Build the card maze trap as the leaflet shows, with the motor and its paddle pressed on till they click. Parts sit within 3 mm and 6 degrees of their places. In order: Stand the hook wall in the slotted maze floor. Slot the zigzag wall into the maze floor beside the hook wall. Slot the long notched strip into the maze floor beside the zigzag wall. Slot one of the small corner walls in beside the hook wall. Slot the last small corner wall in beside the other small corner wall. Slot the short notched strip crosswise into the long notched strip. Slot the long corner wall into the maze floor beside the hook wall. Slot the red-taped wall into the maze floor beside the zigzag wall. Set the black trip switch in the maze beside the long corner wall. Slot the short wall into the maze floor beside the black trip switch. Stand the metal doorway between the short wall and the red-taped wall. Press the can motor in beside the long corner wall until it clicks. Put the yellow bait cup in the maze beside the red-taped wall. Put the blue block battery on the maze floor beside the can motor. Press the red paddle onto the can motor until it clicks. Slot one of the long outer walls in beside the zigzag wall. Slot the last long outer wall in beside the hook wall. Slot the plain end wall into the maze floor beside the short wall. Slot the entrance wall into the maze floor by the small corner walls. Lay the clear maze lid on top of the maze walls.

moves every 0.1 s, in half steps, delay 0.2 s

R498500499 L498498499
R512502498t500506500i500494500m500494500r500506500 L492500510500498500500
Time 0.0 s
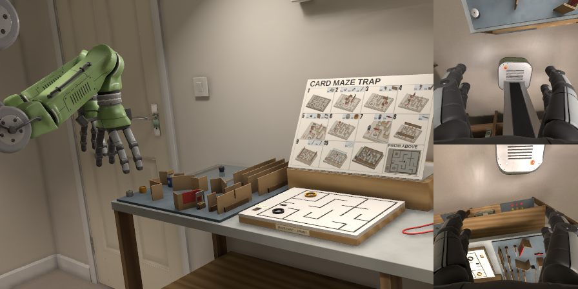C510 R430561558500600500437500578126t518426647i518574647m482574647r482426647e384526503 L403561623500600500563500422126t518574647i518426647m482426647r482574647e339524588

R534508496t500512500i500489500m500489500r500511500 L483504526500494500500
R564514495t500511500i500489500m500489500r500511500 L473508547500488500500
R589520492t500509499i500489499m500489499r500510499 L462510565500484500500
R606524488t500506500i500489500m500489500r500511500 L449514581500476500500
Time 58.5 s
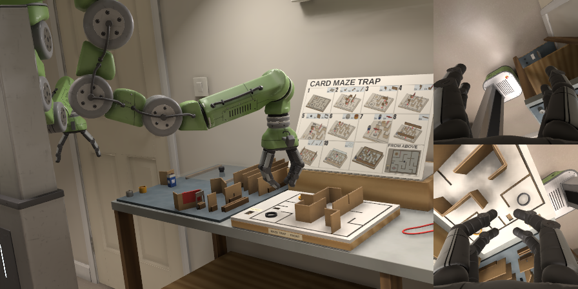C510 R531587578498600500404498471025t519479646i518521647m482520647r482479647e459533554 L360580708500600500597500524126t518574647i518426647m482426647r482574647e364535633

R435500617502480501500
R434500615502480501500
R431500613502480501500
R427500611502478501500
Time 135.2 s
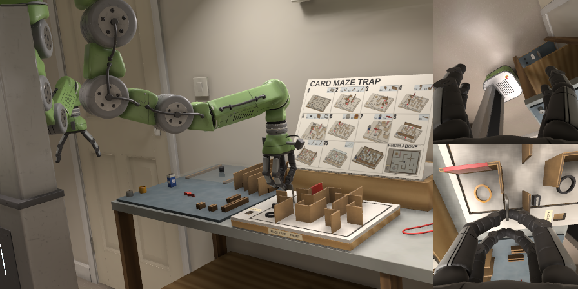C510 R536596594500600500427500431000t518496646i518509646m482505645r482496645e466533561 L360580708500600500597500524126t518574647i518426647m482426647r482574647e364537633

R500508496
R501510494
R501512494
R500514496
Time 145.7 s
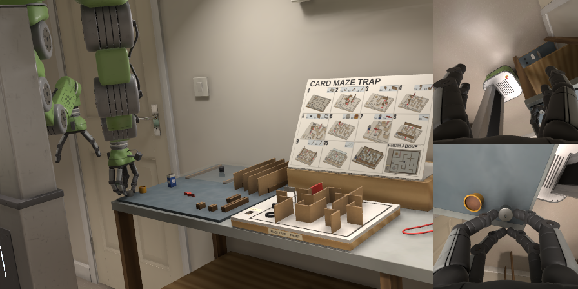C510 R409607665500600500453500412023t518481647i518520646m482508648r482494647e427539590 L360580708500600500597500524126t518574647i518426647m482426647r482574647e364537633

R501496498t500530483i500458473m500461469r500540467
R501484498i500458474m500461470r500540468
R501466498t500529484r500539469
R499440497
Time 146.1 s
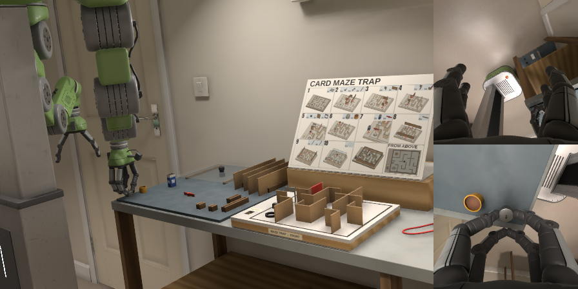C510 R409607665500600500453500412017t518484645i518518645m482506645r482497645e427539590 L360580708500600500597500524126t518574647i518426647m482426647r482574647e364537633

R506422494t500526487i500462478m500465475r500536473
R532418481t500523489i500465481m500468478r500533477
R567432464t500526487i500462478m500465475r500536473
R596458449t500529484i500458474m500461470r500539469e537492452 Le499502502
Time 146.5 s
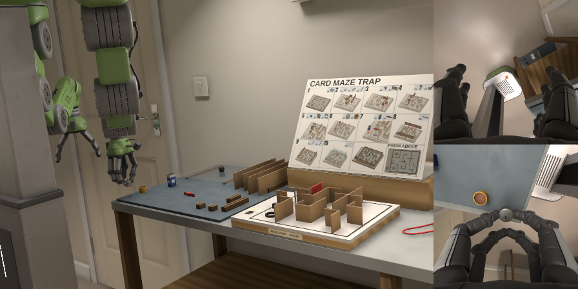C510 R410594665500600501453500412017t518484645i518517645m482506645r482497645e428536588 L360580708500600500597500524126t518574647i518426647m482426647r482574647e364537633

R613484440
R621498438
R621502438
R621500438498498499500
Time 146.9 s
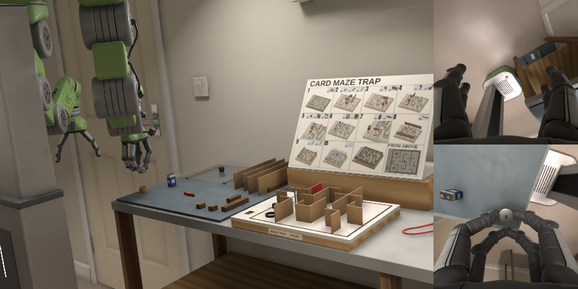C510 R433586653499600501453500412017t518484645i518517645m482506645r482497645e437536576 L360580708500600500597500524126t518574647i518426647m482426647r482574647e364537633

R621500438
R621500438
R622500436
R622502436
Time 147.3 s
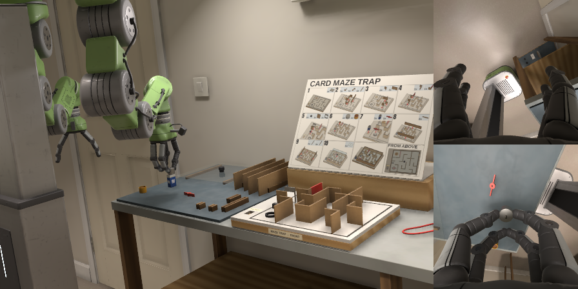C510 R459586641499600501454500411017t518484645i518517645m482506645r482497645e442537566 L360580708500600500597500524126t518574647i518426647m482426647r482574647e364537633

R622502436
R624500437
R622500436
R620500435
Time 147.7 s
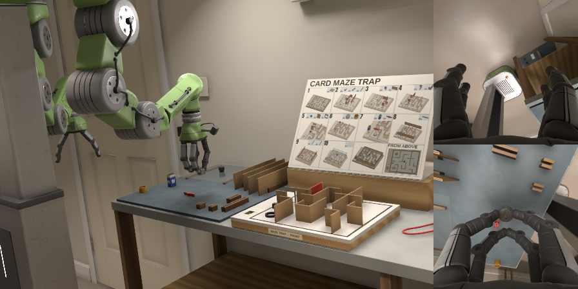C510 R481587630499600501454500411017t518484645i518517645m482506645r482497645e446536562 L360580708500600500597500524126t518574647i518426647m482426647r482574647e364537633

R618500431
R610500420
R596500405
R575500389
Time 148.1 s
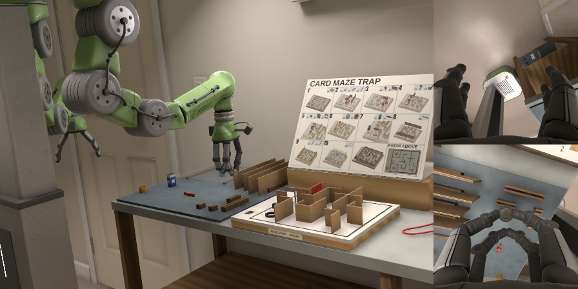C510 R508587614499600500454500411017t518484645i518517645m482506645r482497645e453534561 L360580708500600500597500524126t518574647i518426647m482426647r482574647e364537633

R553500378
R531500382
R514500391
R504502405
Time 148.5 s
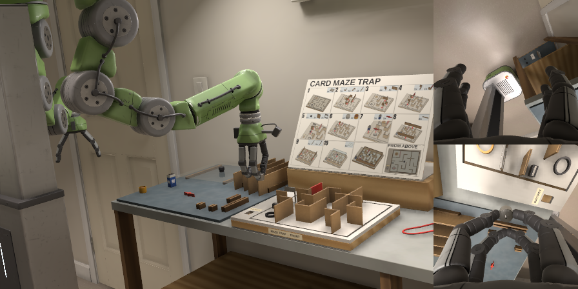C510 R520587594499600501454500411017t518484645i518517645m482506645r482497645e453534555 L360580708500600500597500524126t518574647i518426647m482426647r482574647e364537633

R500502419
R499504433
R501508443
R499518449t500526487i500461477m500464474r500537473
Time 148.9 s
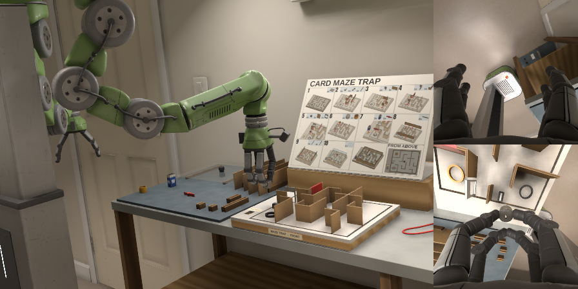C510 R521587575500600501454501411017t518484645i518517645m482506645r482497645e448533550 L360580708500600500597500524126t518574647i518426647m482426647r482574647e364537633

R499526458t500520491i500469484m500471482r500530481
R498536476t500514495i500477490m500479489r500522488
R499542490t500512495i500479491m500482490r500520489
R499542497t500513495i500480492m500481490
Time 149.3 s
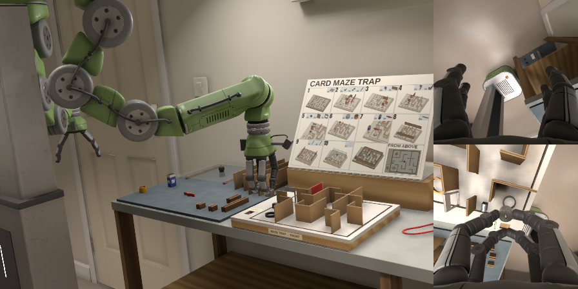C510 R521592566499600500454500411017t518484646i518517645m482506645r482496646e446535549 L360580708500600500597500524126t518574647i518426647m482426647r482574647e364537633

R500534500t500517493i500475489m500477487r500524486
R498520499t500520491i500471486m500473483r500528482
Rt500514494i500479491m500480489r500521488
Rt500514495i500480492m500481490r500520489
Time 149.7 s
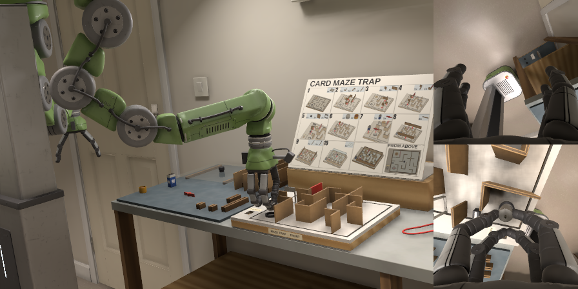C510 R521600566499600500454500411018t518483646i518517645m482506646r482496646e446538549 L360580708500600500597500524126t518574647i518426647m482426647r482574647e364537633

hold
hold
hold
R499500497503500499500
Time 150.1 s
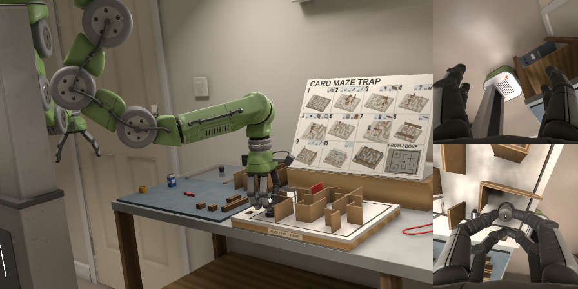C510 R521600565500600500454500411018t518483646i518517646m482507646r482496646e446538549 L360580708500600500597500524126t518574647i518426647m482426647r482574647e364537633

R499500495505500499500
R499502495504500498500
R498502496
R498504499
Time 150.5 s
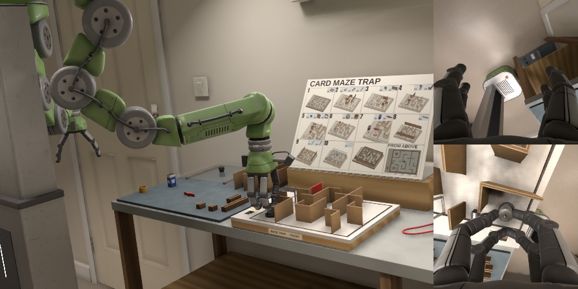C510 R521600565501600502454502411018t518483646i518517646m482507646r482496646e445538548 L360580708500600500597500524126t518574647i518426647m482426647r482574647e364537633

R498506499
R498506499
R498506499
Rt500517493i500476489m500477487r500524486
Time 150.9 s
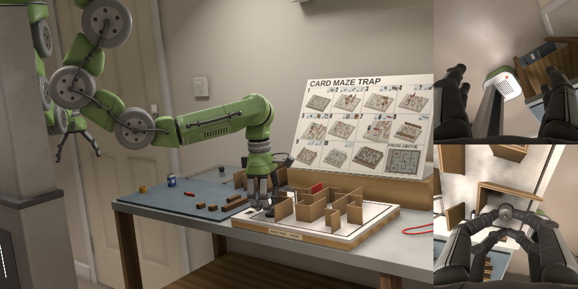C510 R521601565501600502454502411018t518483646i518517646m482507646r482496646e445539548 L360580708500600500597500524126t518574647i518426647m482426647r482574647e364537633

R499508497t500520491i500471486m500473483r500528482
Rt500523488i500467482m500469479r500532478
Rt500525487i500464480m500465476r500535475
R499508497t500528484i500460475m500462472r500538470
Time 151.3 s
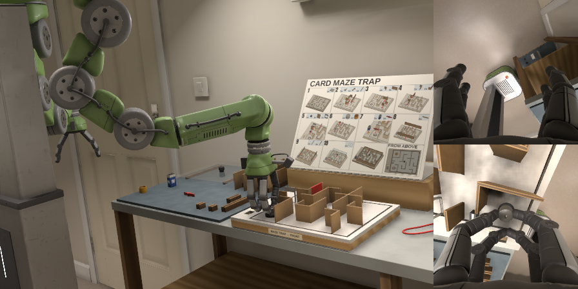C510 R521602565501600502454503411018t518484646i518517645m482506646r482497646e445539548 L360580708500600500597500524126t518574647i518426647m482426647r482574647e364537633

Rt500529484i500458473m500461470r500539468
hold
R499506497i500458474r500539469
R501500498500500500500
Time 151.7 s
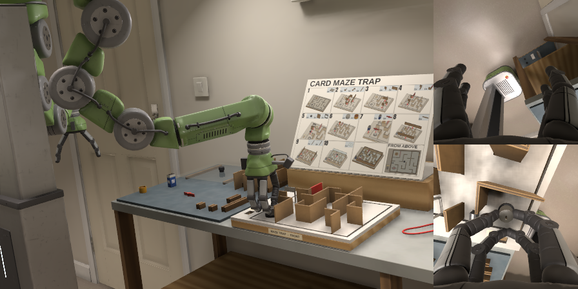C510 R521602565502600502454503411017t518485645i518517645m482506645r482497645e445539548 L360580708500600500597500524126t518574647i518426647m482426647r482574647e364537633

hold
hold
hold
R498500499
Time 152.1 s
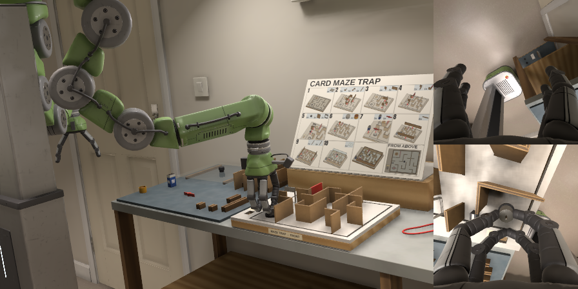C510 R521602565502600502454503411017t518485645i518517645m482506645r482497645e445539548 L360580708500600500597500524126t518574647i518426647m482426647r482574647e364537633

hold
R501500498m500462470r500538469
Rm500463470r500537469
Rt500527486i500460475m500465472r500535471
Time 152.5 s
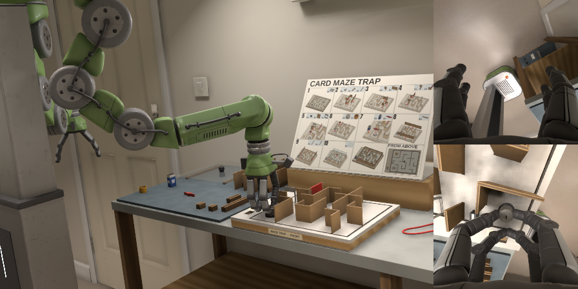C510 R521602565502600502454502411017t518485645i518517645m482506645r482497645e445539548 L360580708500600500597500524126t518574647i518426647m482426647r482574647e364537633

Rt500514494i500478491m500483489r500517488
Rt501500500i500499500m500503500r500497500
Rt500499500i500501500m500505501r500495501
Rt500498500i500501500m500506501r500494501
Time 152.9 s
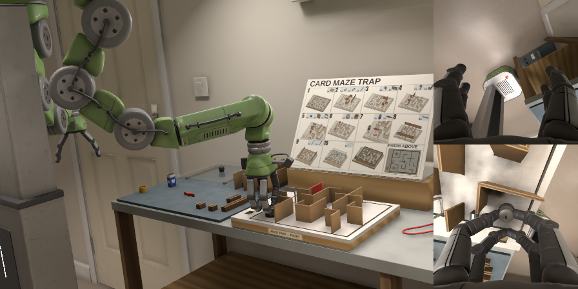C510 R521601565502600502454502411020t518483646i518519646m482508645r482495645e445539548 L360580708500600500597500524126t518574647i518426647m482426647r482574647e364537633

Rt500498500i500501500
Rt500497499i500502499m500504500r500496500
Rt500492500i500509500m500513501r500487501
Ri500509500m500513501r500484501
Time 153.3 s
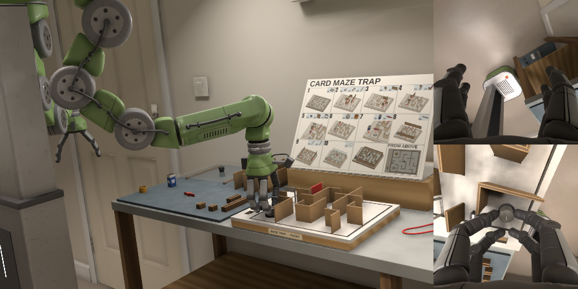C510 R521602565502600502454502411024t518481646i518521646m482513645r482490645e445539548 L360580708500600500597500524126t518574647i518426647m482426647r482574647e364537633

Rt500496501i500506501
Rt500500501i500501501
Ri500497500
Ri500496500
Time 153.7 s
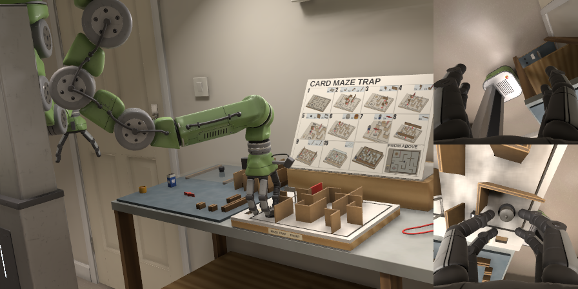C510 R521602565502600502454502411038t518475646i518529647m482525646r482476646e445539548 L360580708500600500597500524126t518574647i518426647m482426647r482574647e364537633

hold
Rm500499500
R497492498r500501500
R498482496501500503500
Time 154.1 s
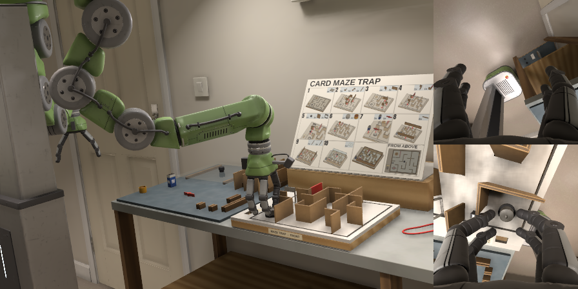C510 R521602565501600502454502411033t518476647i518525646m482526647r482475646e445539548 L360580708500600500597500524126t518574647i518426647m482426647r482574647e364537633

R498480496
hold
hold
Rt500501500
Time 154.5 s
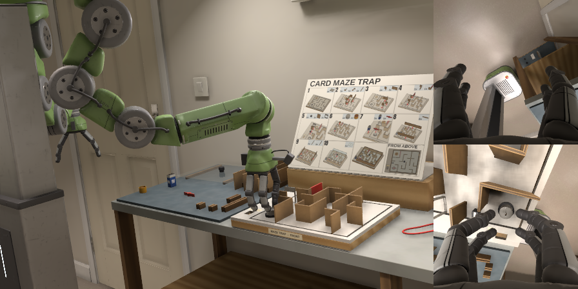C510 R521599565500600502454502411033t518476647i518525646m482525646r482475646e445538548 L360580708500600500597500524126t518574647i518426647m482426647r482574647e364537633

Rt500506500i500494500m500494500r500506500
Rt500512500i500489500m500489500r500511500
Rt500512500i500488500m500488500r500512500
Rt500502499i500498499m500498499r500502499
Rt500510496i500485494m500485494r500515494
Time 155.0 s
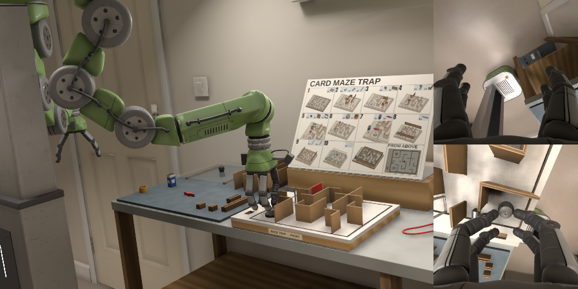C510 R521599565500600502454502411012t518487647i518515647m482515647r482485647e445538548 L360580708500600500597500524126t518574647i518426647m482426647r482574647e364537633

Rt500502500i500497500m500497500r500503500
hold
Rt500499501i500501501m500501501r500499501
Rt500512494i500484492m500484492r500516492
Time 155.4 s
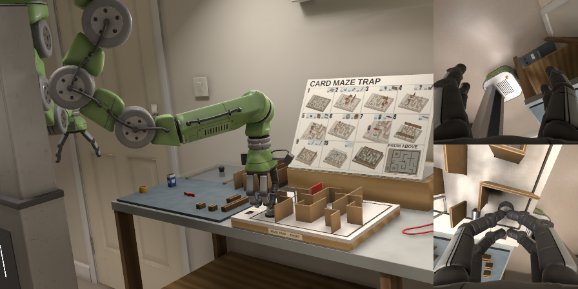C510 R521599565500600502454502411005t518490646i518511646m482511646r482490646e445538548 L360580708500600500597500524126t518574647i518426647m482426647r482574647e364537633

Rt500500501i500500501m500500501r500500501
R498500499t500504499i500494498m500494498r500506498
R498502499t500499501i500500501m500497500r500502500
R498506499t500503499i500496499m500495498r500505498
R498508499
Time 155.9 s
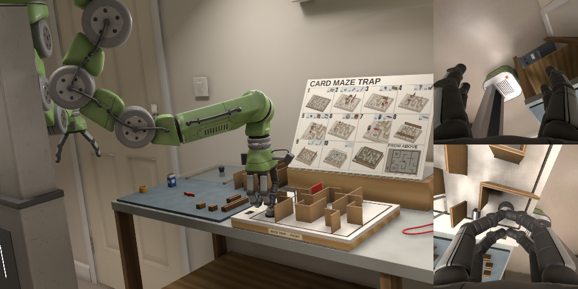C510 R521599565500600502454502411000t518494645i518505644m482507645r482494645e445538548 L360580708500600500597500524126t518574647i518426647m482426647r482574647e364537633

R498510499t500502500i500498500r500504499
R497514498t500500501i500500501m500498500r500502500
R496516500t500499500i500502501m500499500r500501500
R496518500t500498501i500502501m500500501r500499500
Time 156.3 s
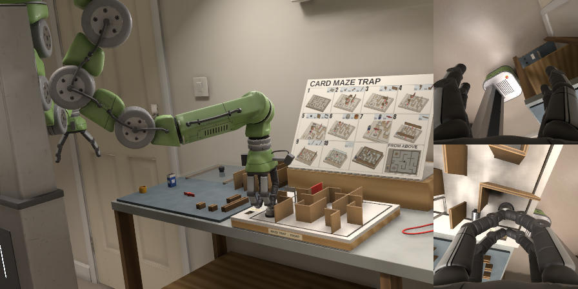C510 R522600565501600502454502411000t518495645i518505644m482507645r482494645e445538548 L360580708500600500597500524126t518574647i518426647m482426647r482574647e364537633

R494520499t500497501i500502501m500501500r500499500
R494524499t500497502i500503502
R494524499m500501500r500499500
hold
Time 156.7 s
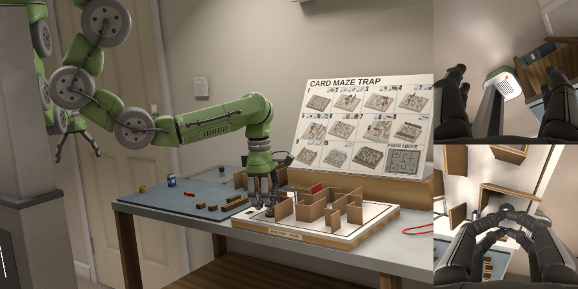C510 R522600565502600502454503411000t518495644i518506644m482508646r482492645e445539548 L360580708500600500597500524126t518574647i518426647m482426647r482574647e364537633

R503502499500500500500i500503502
Rm500501500
Rr500499501
R499504497501500503500
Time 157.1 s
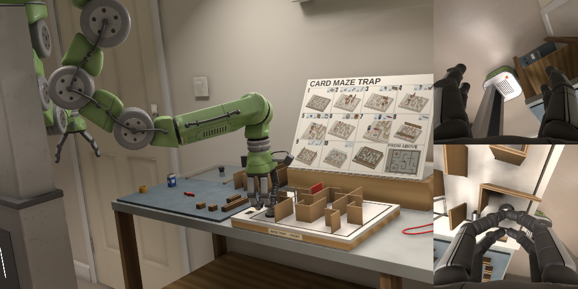C510 R522600565503600502454503411000t518494645i518508645m482508646r482492645e445539548 L360580708500600500597500524126t518574647i518426647m482426647r482574647e364537633

hold
hold
R498482499t500496501i500503501m500502501r500499500
R500462500t500488502i500510502m500509502r500491501
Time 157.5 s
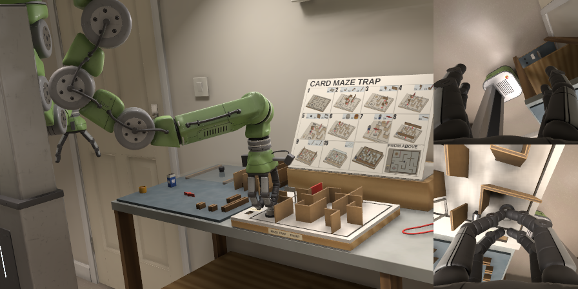C510 R522600565503600502454503411000t518494645i518508645m482509646r482491646e445539548 L360580708500600500597500524126t518574647i518426647m482426647r482574647e364537633

R502448504t500482501i500517501m500517501r500483500
R499448509t500482500i500518501m500518500r500482500
R497460529500502500500
R497474549500504500500
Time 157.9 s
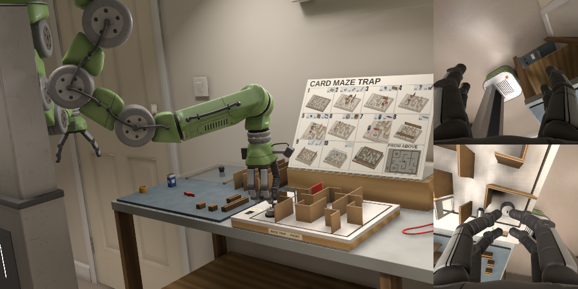C510 R522592566502600502454503411024t518479647i518519647m482519647r482480647e446536549 L360580708500600500597500524126t518574647i518426647m482426647r482574647e364537633

R499486566498506499500
R498490580498506499500
R496496595500506500500
R488498609501508498500
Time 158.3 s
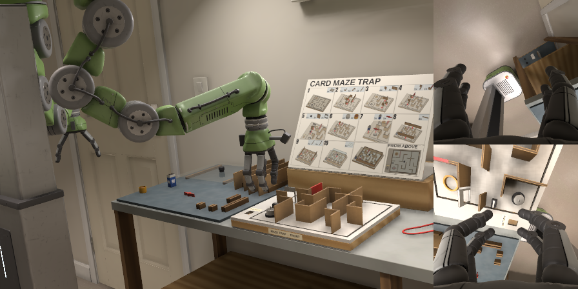C510 R522587579503600500451502413042t518471646i518529647m482529646r482471647e449535551 L360580708500600500597500524126t518574647i518426647m482426647r482574647e364537633

R469498618499512497500
R448498620499512497500
R424498613499514497500
R407498601499514497500
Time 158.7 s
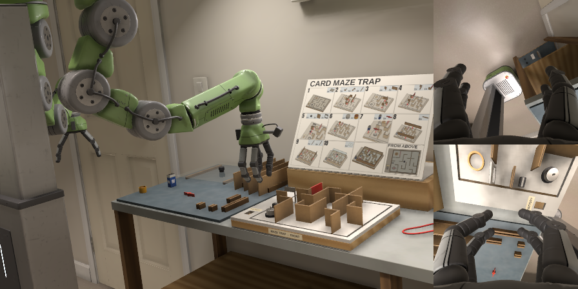C510 R516587604504600498445501417042t518471646i518529647m482529646r482471647e453536558 L360580708500600500597500524126t518574647i518426647m482426647r482574647e364537633

R395498590498516496500
R388498583498516496500
R385498580499516497500
R385498577498516499500
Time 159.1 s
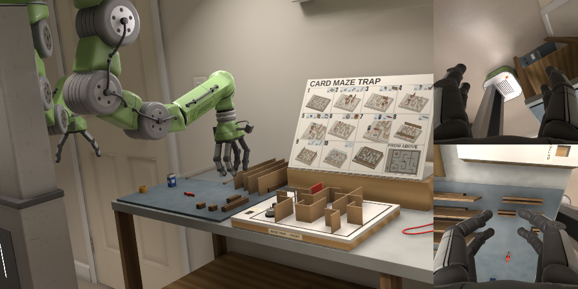C510 R498587622507600495437501423042t518471646i518529647m482529646r482471647e449537564 L360580708500600500597500524126t518574647i518426647m482426647r482574647e364537633

R385498577498516499500
R385498577498516499500
R385498577498516499500
R386498578498514499500
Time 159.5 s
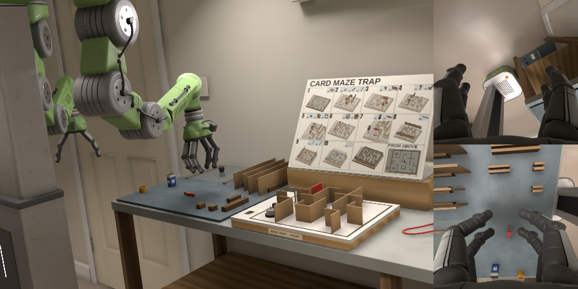C510 R474586639509599492428501430042t518471646i518529647m482529646r482471647e445537572 L360580708500600500597500524126t518574647i518426647m482426647r482574647e364537633

R386498578497514501500
R385498577497514501500
R385498577500512500500e461472579
R387498576500512500500
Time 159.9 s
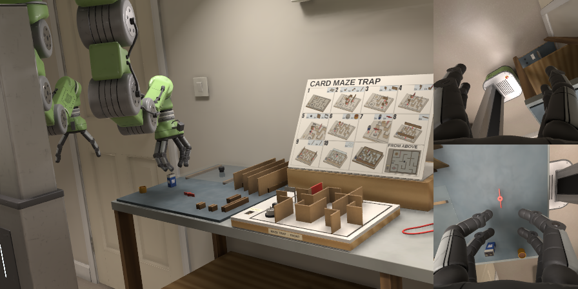C510 R450586655509599488421500438042t518471646i518529647m482529646r482471647e439534588 L360580708500600500597500524126t518574647i518426647m482426647r482574647e364537633

R395506571500510500500
R406516564502508501500
R437532542
R468540519502502504500
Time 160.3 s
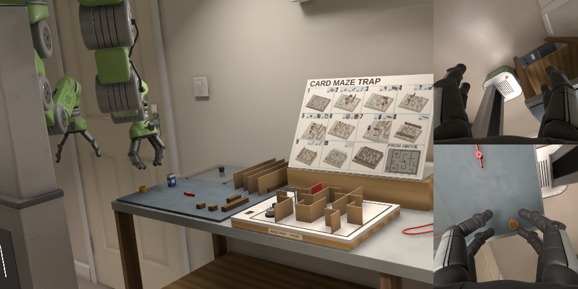C510 R427587671510598485417500445042t518471646i518529647m482529646r482471647e429527605 L360580708500600500597500524126t518574647i518426647m482426647r482574647e364537633

R492530502
hold
R504500498
hold
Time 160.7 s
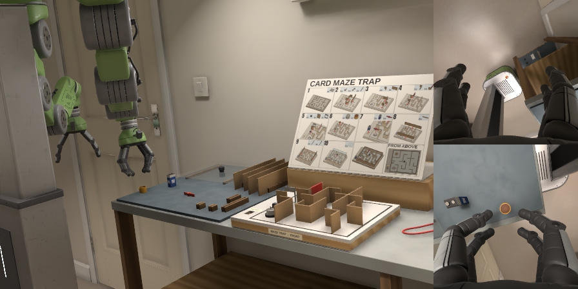C510 R420594675509598485416499446042t518471646i518529647m482529646r482471647e428527608 L360580708500600500597500524126t518574647i518426647m482426647r482574647e364537633

hold
R498532499501500498500e498518503
R499562497
R500566496
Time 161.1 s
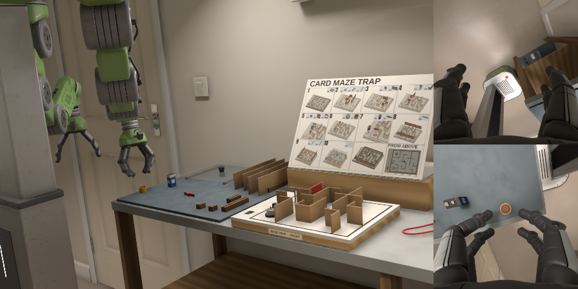C510 R420596676509599486416500446042t518471646i518529647m482529646r482471647e428528608 L360580708500600500597500524126t518574647i518426647m482426647r482574647e364538633

R501546498
R500528496
hold
R499500497
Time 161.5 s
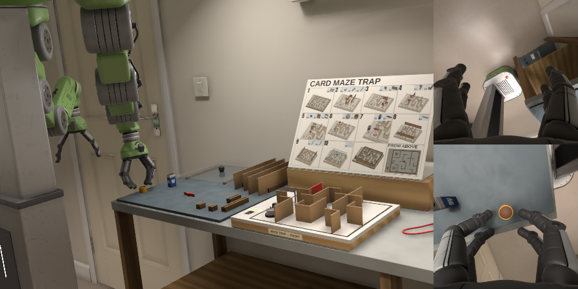C510 R420607676509598485416500446042t518471646i518529647m482529646r482471647e427531610 L360580708500600500597500523126t518574647i518426647m482426647r482574647e364538633

hold
hold
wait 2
R502498497
R503498495
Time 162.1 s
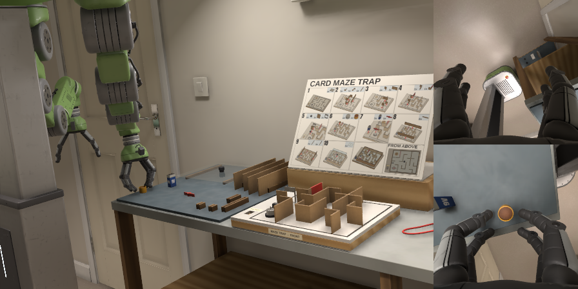C510 R420607676509599486416500446042t518471646i518529647m482529646r482471647e427531610 L360580708500600500597500524126t518574647i518426647m482426647r482574647e364538633

hold
R500498496
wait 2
Rt500505500i500494500m500495500r500506500
Rt500511500i500488500m500489500r500511500
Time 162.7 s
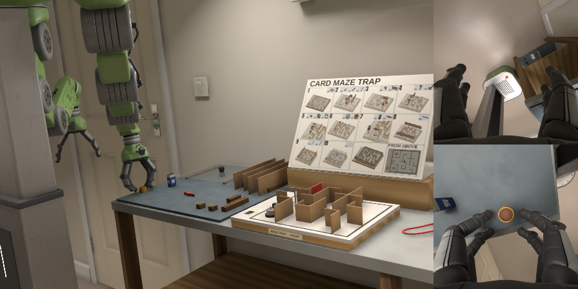C510 R421607676509599486416500446042t518471646i518529647m482529646r482471647e427531609 L360580708500600500597500524126t518574647i518426647m482426647r482574647e364538633

Rt500512500i500487500m500488500r500512500
Rt500512500i500488500m500488500r500512500
Rt501500500i500498499m500495500r500505500
Rm500495500r500505500
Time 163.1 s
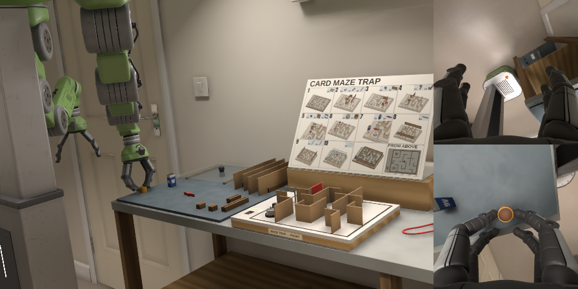C510 R421607676509599486416500446022t518481647i518520648m482518647r482483647e427531609 L360580708500600500597500524126t518574647i518426647m482426647r482574647e364538633

Rt500507498i500489496m500495498r500506498
Rt499514496i500482494m500488495r500513495
Rt499518493i500477491m500483491r500517491
Ri500477491m500486493r500513493
